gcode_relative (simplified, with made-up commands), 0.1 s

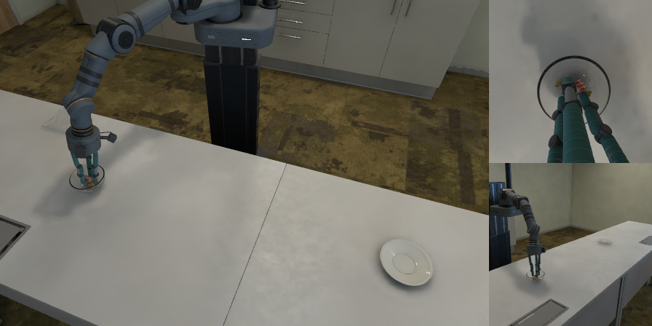R 638 -381 48, 16 -15 -98, -21 -97 12, 29. Base. Camera 1349 290 975, -68 -11 -73, -16 99 -1

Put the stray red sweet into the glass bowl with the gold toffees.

G91 G1 X0.1 Y0.4 Z-1.8 A0.0 B0.0 C0.0 S26.2
